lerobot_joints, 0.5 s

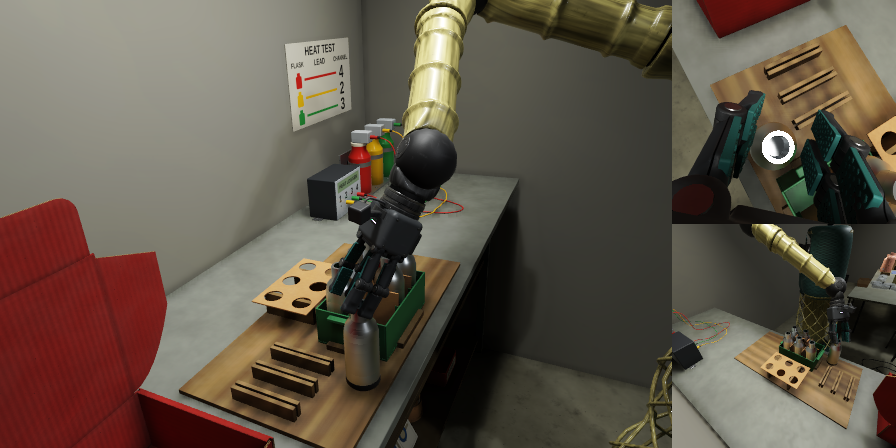R joints 113 22 54 111 65 46 80, 766 52 177, 49 20 -85, 37 -93 0, 46. Torso joints 700. Camera 736 672 555, 7 -92 -39, -100 -5 -6
{"j1.pos": 112.7, "j2.pos": 22.2, "j3.pos": 54.1, "j4.pos": 110.5, "j5.pos": 65.4, "j6.pos": 46.1, "j7.pos": 79.9, "grip.pos": 41, "t1.pos": 699.8}

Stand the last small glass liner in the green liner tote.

{"j1.pos": 111.6, "j2.pos": 22.0, "j3.pos": 53.8, "j4.pos": 110.3, "j5.pos": 63.7, "j6.pos": 45.9, "j7.pos": 81.0, "grip.pos": 41, "t1.pos": 699.9}
